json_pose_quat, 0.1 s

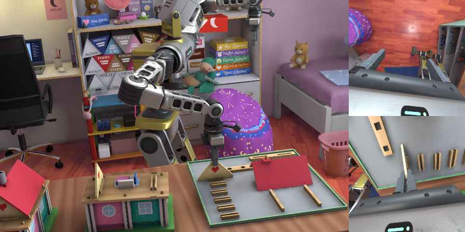R 282 -401 880, 1 0 -100, 38 -92 0, 5. L 363 420 1151, 0 0 -100, 0 -100 0, 110. Base. Camera 518 -1765 1608, -25 90 -36, 97 24 -6
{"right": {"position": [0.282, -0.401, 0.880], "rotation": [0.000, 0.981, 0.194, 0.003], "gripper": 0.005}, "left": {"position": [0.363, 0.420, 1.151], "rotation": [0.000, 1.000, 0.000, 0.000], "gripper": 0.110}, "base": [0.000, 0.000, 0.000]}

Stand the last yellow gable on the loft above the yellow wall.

{"right": {"position": [0.281, -0.402, 0.898], "gripper": 0.000}}
